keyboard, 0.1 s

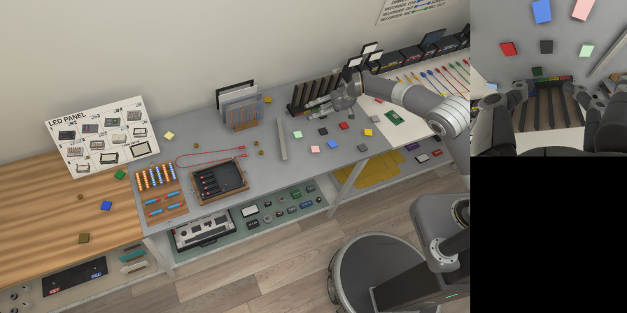R 459 1167 1021, -16 94 32, -97 -8 -24, 56, tips 0 -41 176, 30 125 157, 0 39 178, -30 125 157. Base. Camera 1334, 0 84 54, 100 0 0

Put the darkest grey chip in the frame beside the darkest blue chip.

> a1 f16 k3 e2 l1
